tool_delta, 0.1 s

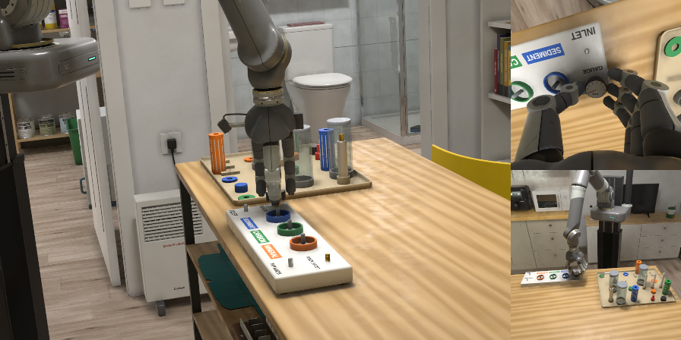R 6 463 1641, 1 100 3, 5 -3 100, 37, tips 0 -31 176, 30 28 178, 0 29 178, -30 26 178. Base. Camera 534, -2 25 97, 100 7 0

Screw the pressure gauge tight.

R500500500500500493498t500501500i500501500m500499500r500500501 B500500500
